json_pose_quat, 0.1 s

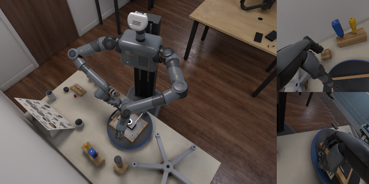R 362 -105 111, -1 0 -100, -21 98 0, 4, tips 17 31 108, 25 58 109, 6 45 65, -13 42 58. L 604 47 254, 0 0 -100, -100 0 0, 96, tips 17 13 122, 29 -106 123, 6 -107 125, -18 -107 121. Base. Camera 1021 329 1516, -50 -18 -84, -33 94 -1
{"right": {"position": [0.362, -0.105, 0.111], "rotation": [0.004, 0.105, -0.994, 0.001], "gripper": 0.004, "thumb": [0.017, 0.031, 0.108], "index": [0.025, 0.058, 0.109], "middle": [0.006, 0.045, 0.065], "ring": [-0.013, 0.042, 0.058]}, "left": {"position": [0.604, 0.047, 0.254], "rotation": [0.000, -0.707, 0.707, 0.000], "gripper": 0.096, "thumb": [0.017, 0.013, 0.122], "index": [0.029, -0.106, 0.123], "middle": [0.006, -0.107, 0.125], "ring": [-0.018, -0.107, 0.121]}, "base": [0.000, 0.000, 0.000]}

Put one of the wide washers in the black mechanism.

{"right": {"position": [0.372, -0.054, 0.116], "rotation": [0.001, 0.139, -0.990, -0.002], "gripper": 0.001, "thumb": [0.017, 0.035, 0.106], "index": [0.025, 0.054, 0.107], "ring": [-0.013, 0.041, 0.059]}}
